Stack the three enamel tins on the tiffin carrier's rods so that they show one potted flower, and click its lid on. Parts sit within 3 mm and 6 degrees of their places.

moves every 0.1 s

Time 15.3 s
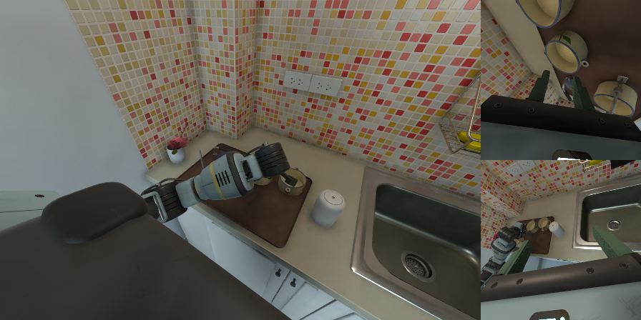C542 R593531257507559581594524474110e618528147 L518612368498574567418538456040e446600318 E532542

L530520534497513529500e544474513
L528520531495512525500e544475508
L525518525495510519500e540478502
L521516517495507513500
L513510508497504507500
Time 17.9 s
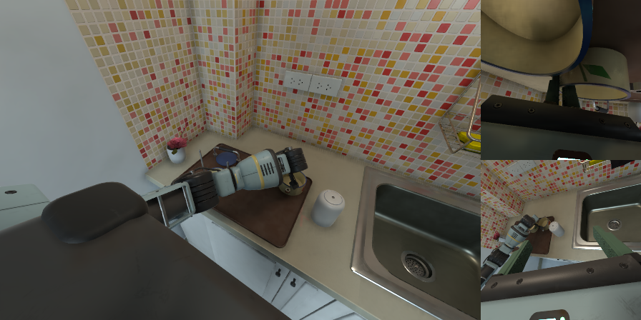C542 R593531257507559581594524474110e618528147 L528634388481575563404500472007e470589319 E532542

L496496500500502500500
L487487500500507500500
L479479499500512500500
L475473498500515500500e450499515
L474471497500517500500
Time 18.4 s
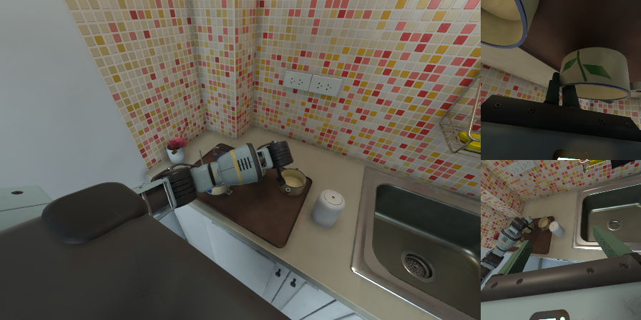C542 R593531257507559581594524474110e618528147 L519624387494575565401500490007e454590323 E532542

L476471496500518501500
L479472495500519501500
L481473495500518500500
L482473495500518500500
L483474495500518500500
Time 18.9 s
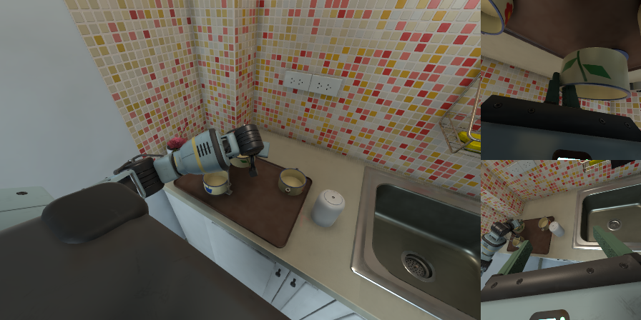C542 R593531257507559581594524474110e618528147 L509610384516575564403500524007e431586327 E532542

L483474494500518500500
L484474493500518501500e465481501
L485473493500518501500e467479501
L486473493500518500500
L485474493500518500500
